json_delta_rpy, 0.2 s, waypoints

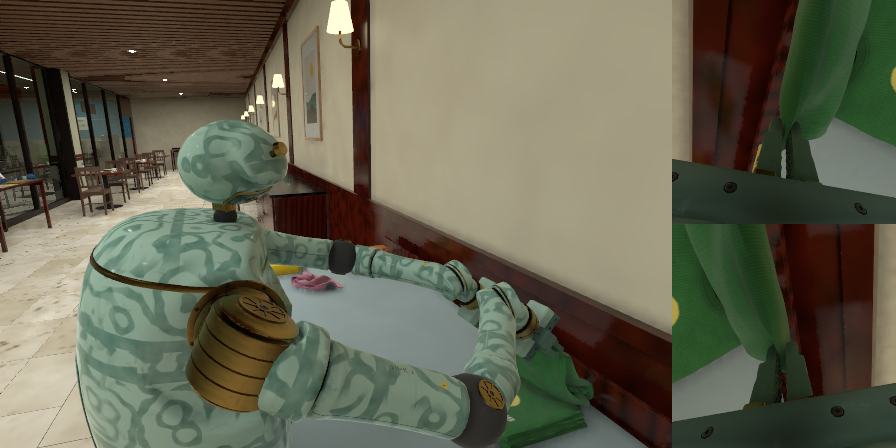R 723 -79 187, 77 2 -64, 64 1 77, 7. L 718 66 187, 77 2 -64, -64 -1 -77, 6. Base. Camera 42 -651 659, 31 92 -23, 95 -33 -3

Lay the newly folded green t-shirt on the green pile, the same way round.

{"right": {"position": {"x": -20.0, "y": -0.8, "z": -20.2}, "rotation": {"roll": 0.0, "pitch": 3.6, "yaw": 0.0}}, "left": {"position": {"x": -20.0, "y": -0.8, "z": -20.1}, "rotation": {"roll": 0.0, "pitch": 3.6, "yaw": 0.0}, "grip": 0.04}}
